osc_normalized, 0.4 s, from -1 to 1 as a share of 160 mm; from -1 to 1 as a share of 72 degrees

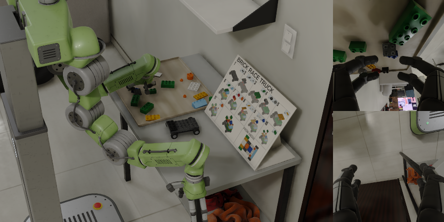R 311 -529 101, 0 0 -100, 14 99 0, 126, tips 18 -74 147, 18 74 147, -18 74 147, -18 -74 147. L 435 287 59, 1 61 -80, -99 11 6, 38, tips 18 27 131, 18 -27 130, -18 -27 131, -18 27 131. Base. Camera -258 -1593 1439, 32 73 -61, 91 -41 0

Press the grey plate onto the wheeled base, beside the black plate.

[0.000, 0.000, 0.000, 0.000, 0.000, 0.000, -1.00, 0.000, 0.000, 0.000, 0.000, 0.000, 0.000, 0.000, 0.000, 0.000, 0.000, 0.000, 0.000, -0.017, 0.041, 0.001, 0.028, -0.038, 0.053, 0.39, 0.000, 0.000, 0.000, 0.000, 0.000, 0.000, 0.000, 0.000, 0.000, 0.000, 0.000, 0.000, 0.000, 0.000, 0.000]
